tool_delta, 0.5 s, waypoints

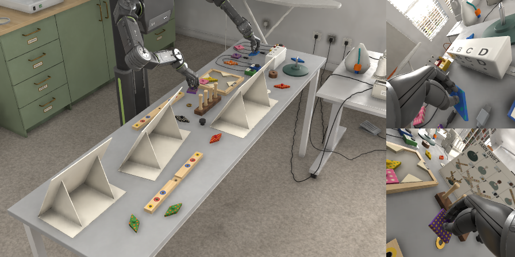R -12 1155 2090, 0 100 0, 99 -1 -17, 7, tips 13 29 105, 20 48 105, 5 50 106, -8 35 51, -18 34 46. L 383 1170 2584, 0 100 0, -79 0 -61, 8, tips 13 -26 104, 20 -44 105, 6 -49 105, -8 -34 51, -18 -34 46. Base. Camera 1249, 0 56 83, 100 1 0

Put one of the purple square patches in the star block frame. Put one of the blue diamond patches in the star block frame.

R469462480501500495493t499506498i500498500m500496498r500500500l501500501 L507593483499500547492t500497499i499501500m500503499r500500500l500500500 B500500500
